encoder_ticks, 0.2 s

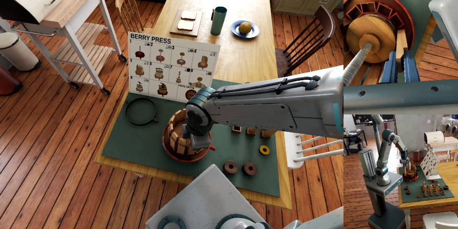R joints -10 18 72 135 -26 42 -49, 146 314 217, 0 0 -100, -50 -87 0, 10. Torso joints 520. Base. Head 52 61. Camera -36 202 763, 30 38 -87, 79 -61 0
1936,2250,2869,3589,1756,2527,1486,10,520,0,0,2048,2642,2740

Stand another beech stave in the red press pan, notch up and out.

1877,2278,2809,3602,1707,2496,1530,0,520,0,0,2048,2642,2740
